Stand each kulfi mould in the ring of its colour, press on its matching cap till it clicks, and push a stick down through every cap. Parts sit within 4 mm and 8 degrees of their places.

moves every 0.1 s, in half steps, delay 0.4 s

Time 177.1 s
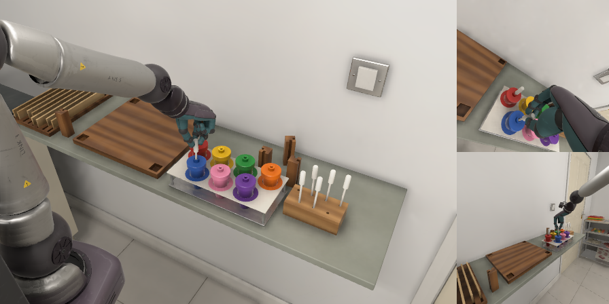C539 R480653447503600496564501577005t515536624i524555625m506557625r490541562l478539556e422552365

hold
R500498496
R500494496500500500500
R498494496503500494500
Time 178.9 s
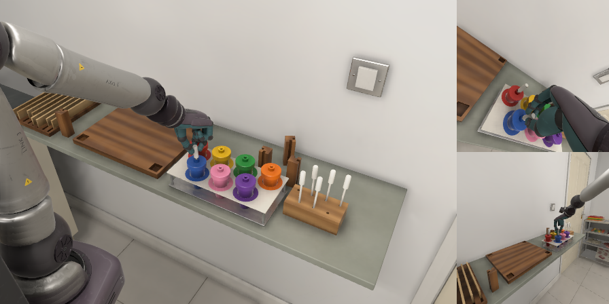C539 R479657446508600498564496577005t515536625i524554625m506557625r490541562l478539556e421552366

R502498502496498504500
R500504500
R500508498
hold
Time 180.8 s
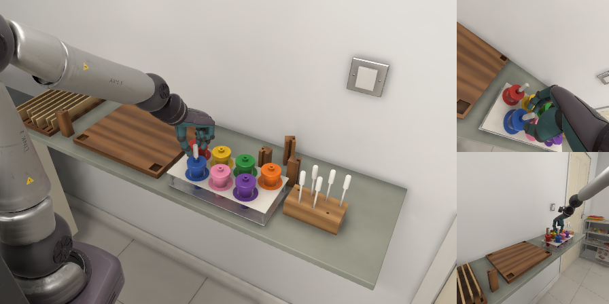C539 R480657447506600494563501578026t515526625i524567625m506567625r490541564l478539558e422552367

R597468474502516502500
R616488469502520502500
R626500466504524502500
R630502467504526502500
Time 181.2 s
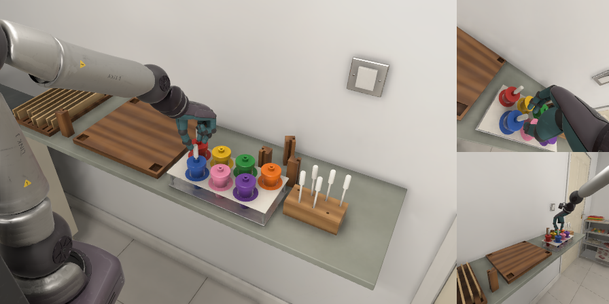C539 R481652446506600494564501577026t515526625i523567625m506567625r491540566l479539559e421552364

R630502465504528502500
R630502465504530500500
R630504465504530500500
R628502465504530500500
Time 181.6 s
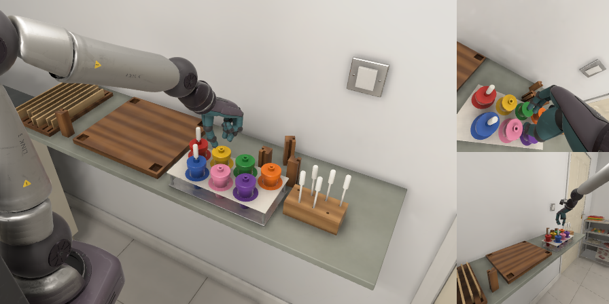C539 R499647442504600495572501570026t515526625i523567625m506567625r490540566l479539560e424553368

R628502465506528503500
R626502466504524502500
R622504466504522502500
R603510472502516500500
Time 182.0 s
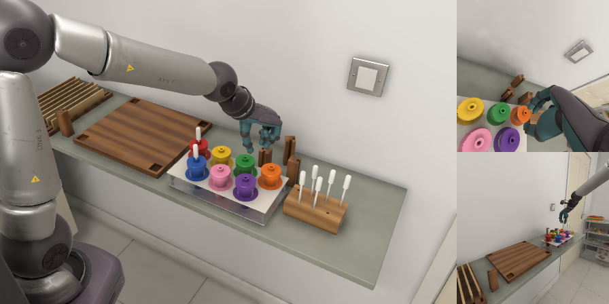C539 R518648437502600497581501559026t515526625i523567625m506567625r490540566l479539560e433555377

R573522477502512500500
R542524486
hold
R504506496
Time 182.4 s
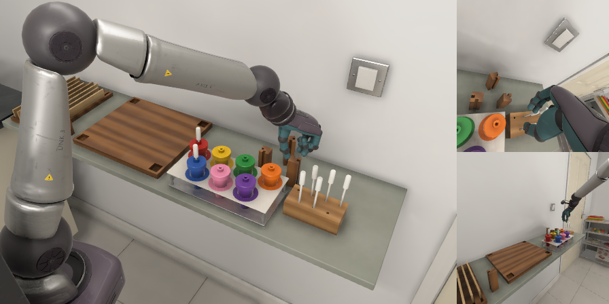C539 R542648431499600499590501544025t515526625i523567625m506567625r490540566l479539560e445560384

hold
hold
hold
hold
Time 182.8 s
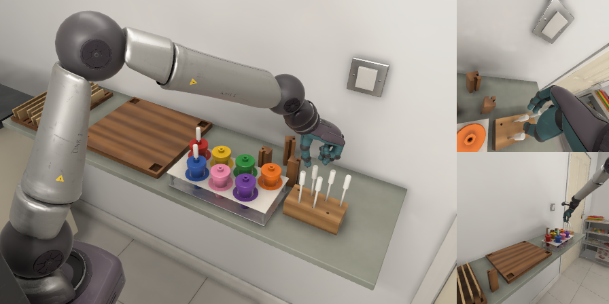C539 R552652428499600500592501539025t515526625i523567625m506567625r490540566l479539560e452564387

R496498500
hold
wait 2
R496512496500500498500t500507500i500495500m500495500
R496524496
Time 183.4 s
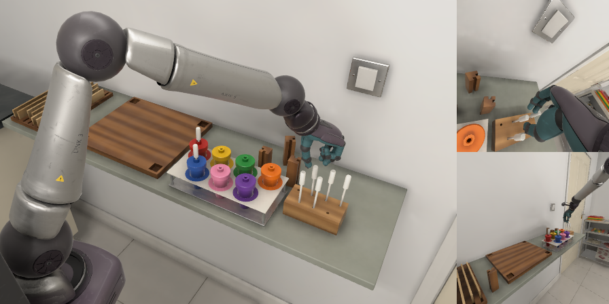C539 R552652429499600500592501539025t515526625i523567625m506567625r490540566l479539560e452564387

R496530496t500506500i500495500m500494500
R500526498t500506500i500495500m500494500
R498516498t500506500i500495500m500495500
Rt500506500i500494500m500494500
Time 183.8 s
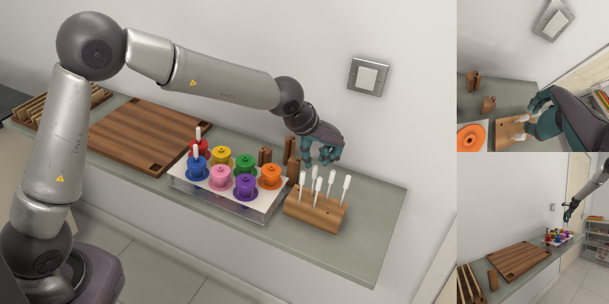C539 R552652429500600500592500539023t515528625i523566625m506566626r490540566l479539560e452564387

R498502496t500501500i500494500m500494500
Rt500505498i500499499m500498499l500500499
Rt500505498r500500498l500500498
R498498498m500501499
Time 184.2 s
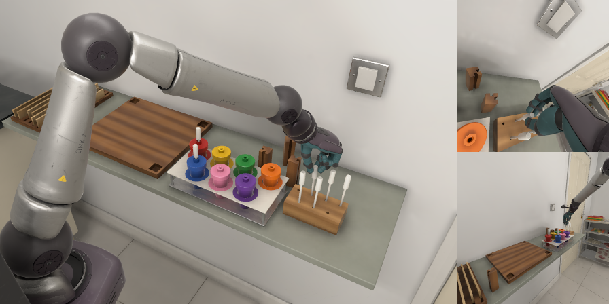C539 R552657429500600500592500539007t515536625i524558626m506558626r490540566l479539560e454564388

R498480498r500500498l500500498
R498456498
R498430498i499498500m500498499r499501498
R494414499
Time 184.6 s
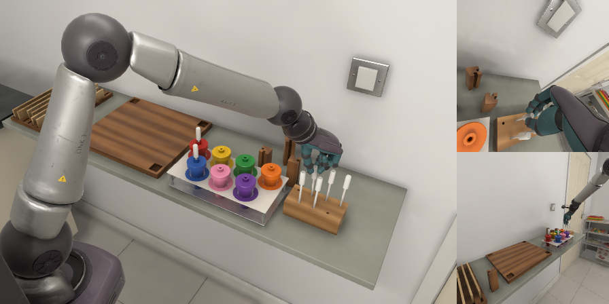C539 R551657428500600500592500539006t515536625i524557625m506557626r491540565l479539559e454564388

R483400506502498500500
R464392517500496500500
R437404528500490500500
R409424541500486500500
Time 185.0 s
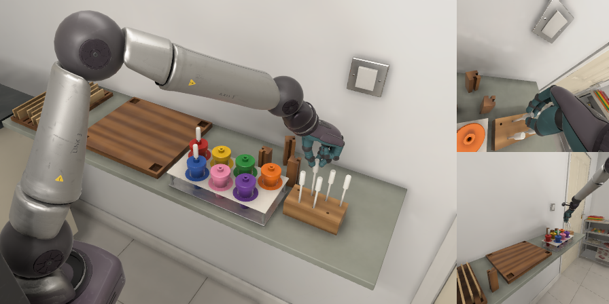C539 R551652428500600500592500539006t515537625i524558626m507558626r490540563l478539557e452563387

R391452549500480502500
R380474554500478502500
R378486558498474502500
R378490558498474502500
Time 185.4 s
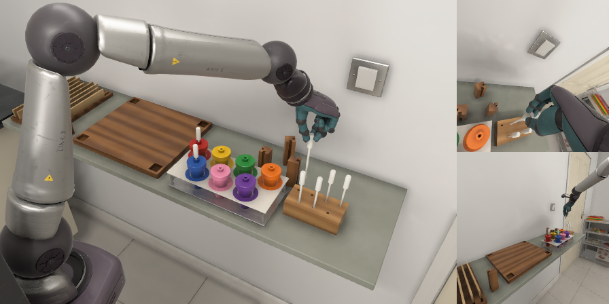C539 R547636431500600500591500541006t515537625i523558626m507558626r490541562l478539557e444559383

R378490558498474502500
R378492558500476502500
R380492556500478502500
R386494553500482502500
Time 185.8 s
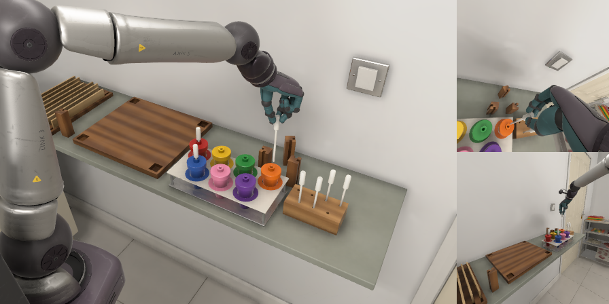C539 R528629440500600500585500552006t515537625i523558626m507558626r490541562l478539557e434555377

R411506541500488502500
R441520526500492502500
R469520513
hold
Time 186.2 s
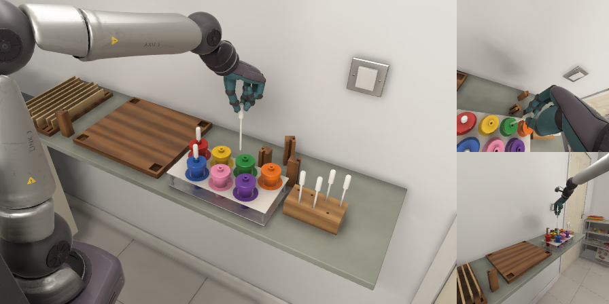C539 R505628451499600499576501565006t515537625i523558626m507558626r490541562l478539557e427553372

hold
hold
hold
hold
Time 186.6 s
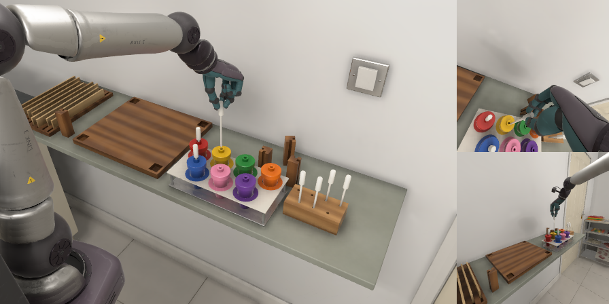C539 R495630456499600498573502568006t515537625i523558626m507558626r490541562l478539557e424553370

hold
R502500496
hold
hold
R502500498
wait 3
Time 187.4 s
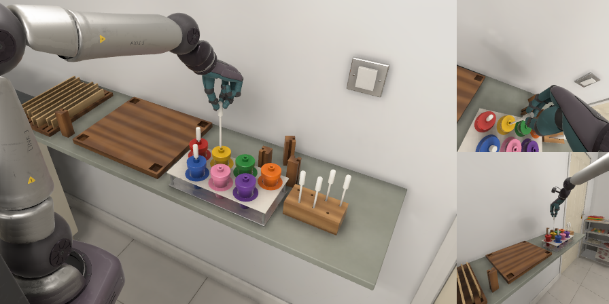C539 R495631456498600498573502568006t515537625i523558626m507558626r490541562l478539557e424553370

R498502498504500498500
R498504496506500497500
R498506496506500497500
R500506496
R500508498
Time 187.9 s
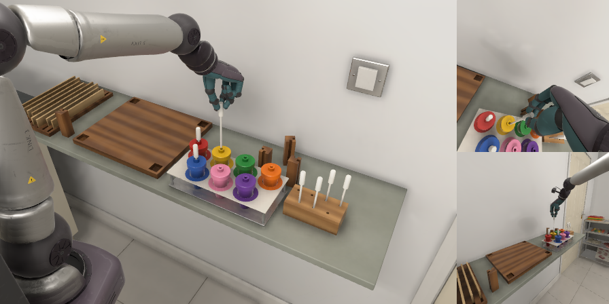C539 R496631456498600498573502568006t515537625i523558626m507558626r490541562l478539557e425553370

R500512498
R500514498
R500514498
R500510498
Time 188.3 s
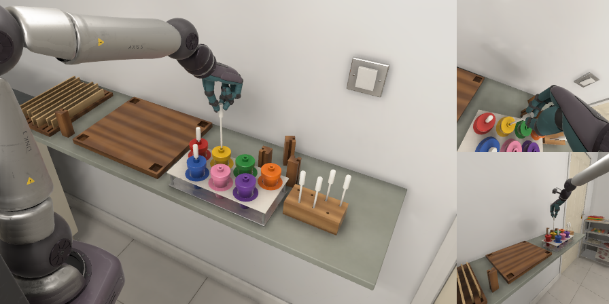C539 R495632456500600501573499568006t515537625i523558626m507558626r490541562l478539557e424553369

hold
hold
hold
R500514498
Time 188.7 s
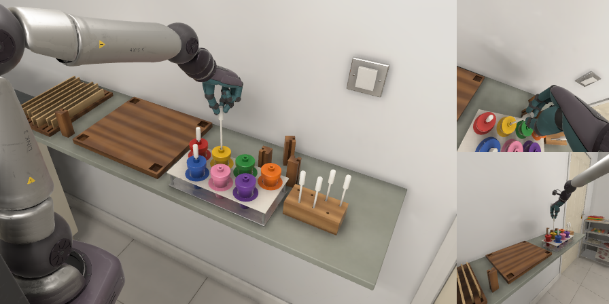C539 R495634456500600501573499568006t515537625i523558626m507558626r490541562l478539557e424553370

R500532498
R500556498
R500572498
R500582498
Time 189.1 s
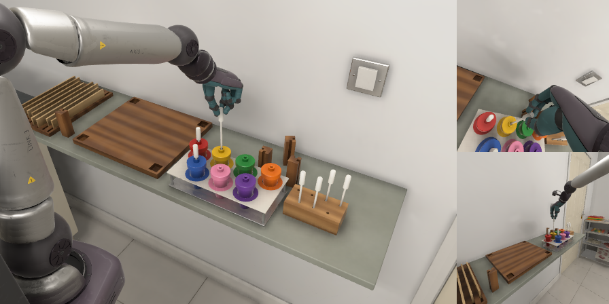C539 R495635456500600502573499568006t515537625i523558626m507558626r490541562l478539557e424553370

R500582498
R500568498
R500550498
R498530498
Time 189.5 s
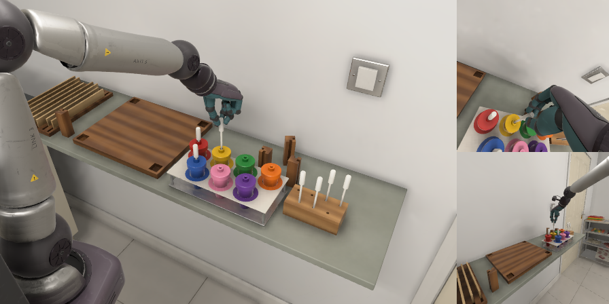C539 R495644456500600501573499568006t515537625i523558626m507558626r490541562l478539557e426553373

hold
hold
hold
hold
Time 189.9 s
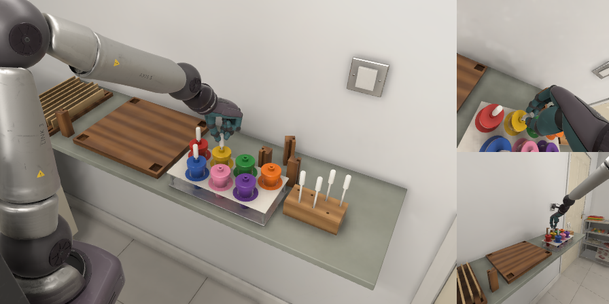C539 R496655456500600501573499568006t515537625i523558626m507558626r490541562l478539557e429555379

Rt500502500m500499500
Rt500499500i500500501m500500501
Rt500498500i500502500m500502500
Rt500496500i500505500m500505500
Rt500490499i500510499m500511499r500500501l500500501
Ri500508500m500508500r500500502l500500502
Rt500494500i500504500m500504500
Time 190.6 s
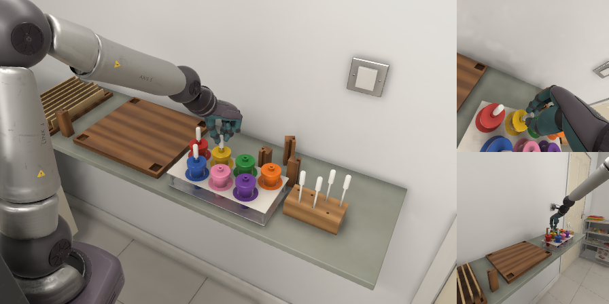C539 R495656456500600502573499568007t515536625i524559627m507558626r490541562l478539557e429555380

Rt500498500r500500502
R500486498l501500501
R500464498r500500501
R515448487500502500500
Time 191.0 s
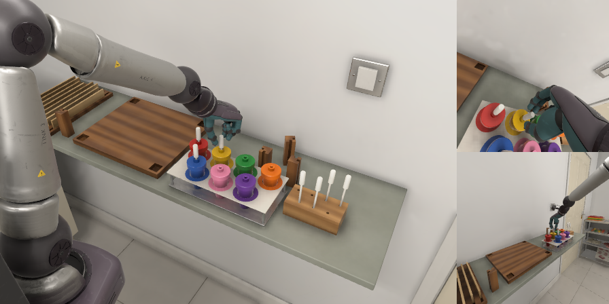C539 R495657456500600501573499568023t515528624i523567626m507567625r490541563l478539558e429555380

R539442470500504500500
R569452451500508500500r500499501
R595472433500514500500
R610490425500518500500
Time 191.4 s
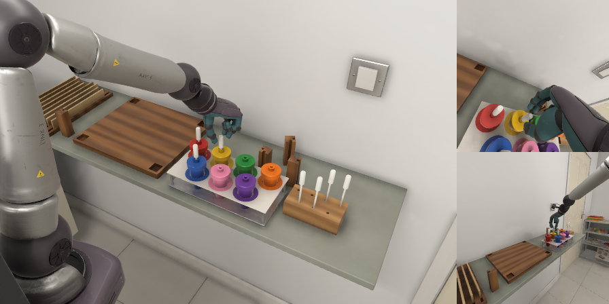C539 R495654456500600501573499568026t515527624i523567626m507567625r490541565l479539559e428555379

R617500419498520500500
R619504419498522500500
R619504417498522500500
R617504419500522500500
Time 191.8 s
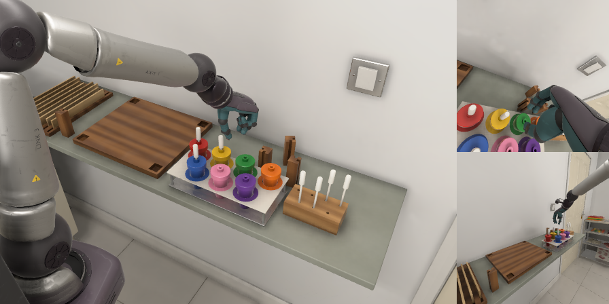C539 R507647448500600501577499564026t515527624i523567626m507567625r490540566l479539559e429554375

R615504419500518498500
R597510431500514498500
R571522449500510498500
R541526468500506500500
